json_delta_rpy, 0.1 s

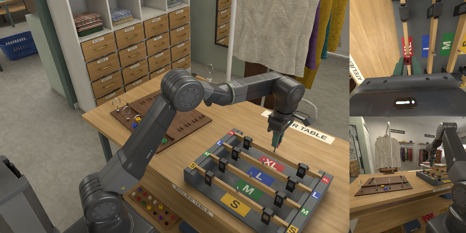R 631 -339 133, 0 0 -100, -100 7 0, 21. Base. Camera -177 -564 834, 59 54 -59, 65 -76 -5

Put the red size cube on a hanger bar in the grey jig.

{"arm": {"position": {"x": -0.2, "y": 0.3, "z": -4.0}, "grip": 0.00}}
